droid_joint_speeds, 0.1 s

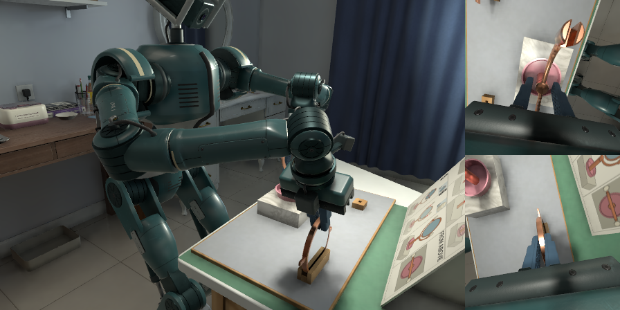R joints 74 36 -64 68 -86 88 -60, 575 -183 114, 0 43 -90, 100 0 0, 9. L joints 77 19 -73 99 -99 96 -12, 429 2 122, 1 -15 -99, -100 0 -1, 34. Torso joints 322. Base. Camera 755 -698 429, -56 75 -34, 80 60 1

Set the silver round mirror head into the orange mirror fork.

[0.00, 0.00, 0.00, 0.00, 0.00, 0.00, 0.00, 1.00, 0.01, 0.00, 0.01, 0.01, 0.01, 0.01, 0.00, 0.69, 0.000, 0.000, 0.000, 0.00]
